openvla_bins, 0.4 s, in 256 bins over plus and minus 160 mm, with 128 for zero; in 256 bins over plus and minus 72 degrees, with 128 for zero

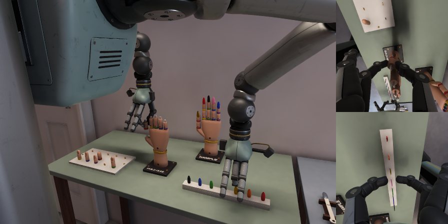R 217 220 669, 1 98 20, -44 18 -88, 16, tips 0 -18 129, 23 103 129, 0 16 131, -23 103 129. L -92 43 878, 2 97 25, 66 -20 72, 11, tips 0 14 144, 23 -82 144, 0 -14 146, -23 -87 141. Base. Camera 473, -5 -96 -27

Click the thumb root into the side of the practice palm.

128 128 128 128 128 128 31 128 128 128 128 128 128 128 128 128 128 128 128 130 132 128 128 129 128 0 128 128 128 128 128 128 128 128 128 128 128 128 128 128 128
